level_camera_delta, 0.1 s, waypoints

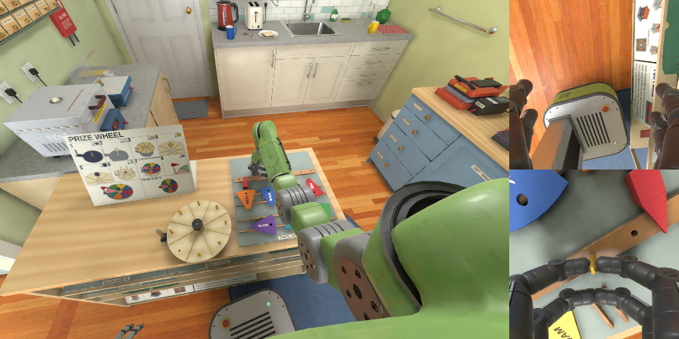R 47 735 558, 0 100 0, -93 0 36, 3, tips 18 -10 130, 18 9 130, -18 6 129, -18 -6 129. L -413 928 -86, 0 100 0, -4 0 100, 126, tips 18 74 147, 18 -74 147, -18 -74 147, -18 74 147. Base. Head -20 52. Camera 1613, 2 79 62, 100 -2 0

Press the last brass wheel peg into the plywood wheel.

R500500500501499500497t500510494i500483489m500485490r500515490 L500500500500500500500 B500500499 E502500
